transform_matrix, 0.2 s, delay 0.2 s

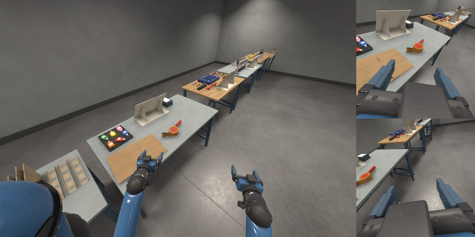R 502 -253 319, 94 -8 -34, -9 -100 0, 94. L 502 252 319, 94 8 -34, 8 -100 0, 94. Base. Head 12 38. Camera 114 17 923, 77 16 -62, 21 -98 0
right matrix: 0.343 -0.086 0.935 0.502 -0.030 -0.996 -0.081 -0.253 0.939 0.000 -0.344 0.319; gripper: 0.094
left matrix: 0.342 0.085 0.936 0.502 0.027 -0.996 0.081 0.252 0.939 -0.002 -0.343 0.319; gripper: 0.094
base: 0.000 0.000 0.000
head: 0.210 0.665

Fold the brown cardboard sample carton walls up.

left matrix: 0.342 0.085 0.936 0.502 0.027 -0.996 0.081 0.253 0.939 -0.002 -0.344 0.318
base: 0.079 -0.036 0.239
